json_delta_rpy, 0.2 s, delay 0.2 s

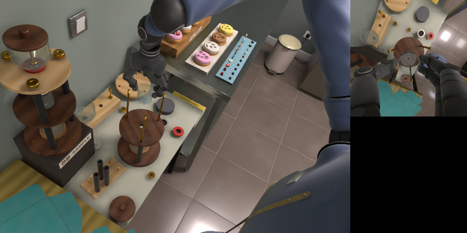R 711 1 1133, 5 -10 -99, -82 -57 1, 48, tips 0 -37 176, 15 34 178, -15 34 178. Camera 298 517 1816, 29 -56 -77, -75 -64 18

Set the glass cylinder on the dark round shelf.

{"arm": {"position": {"x": -1.5, "y": 0.5, "z": -38.0}, "grip": 0.22}}
